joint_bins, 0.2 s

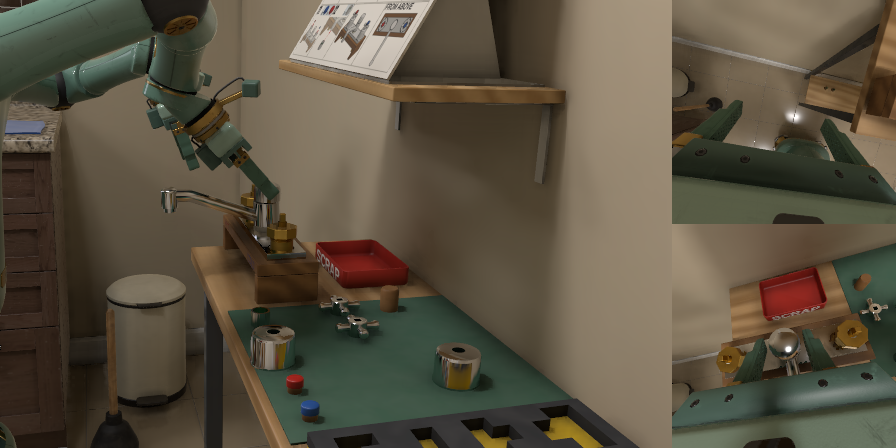R joints 130 17 -117 116 -142 83 84, 549 -48 137, 67 -1 -74, -1 -100 1, 51. L joints 72 68 -48 129 112 -117 -88, 473 309 119, 34 -1 -94, 0 -100 0, 110. Torso joints 231. Base. Camera 298 -1183 385, 30 92 -25, 95 -30 4

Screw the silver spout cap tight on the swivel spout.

122 170 125 138 143 47 59 118 127 128 128 128 127 129 127 255 129 128 128 128
